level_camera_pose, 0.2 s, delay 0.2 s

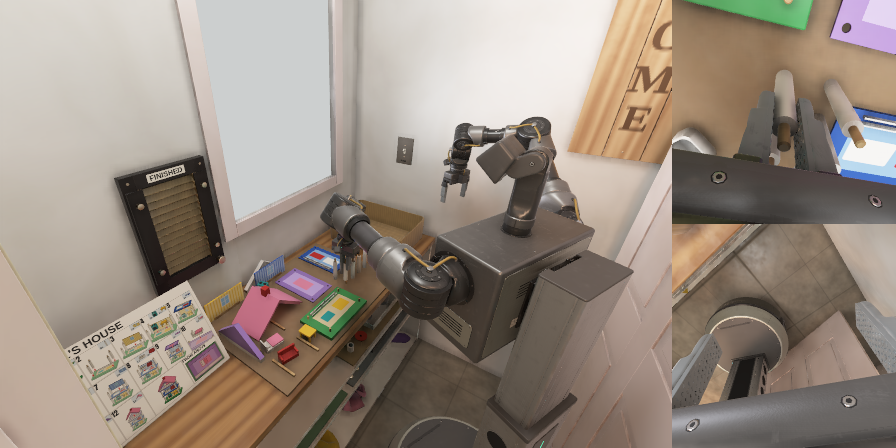R 511 584 1312, 0 100 0, 87 0 49, 110. L 32 817 1123, 0 100 0, -80 0 59, 17. Base. Camera 924, -1 48 88, 100 1 0
R628646578500600500587500549110 L508704531500600500420500559017 B500500500

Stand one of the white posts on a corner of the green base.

L496698512501600500420501559009
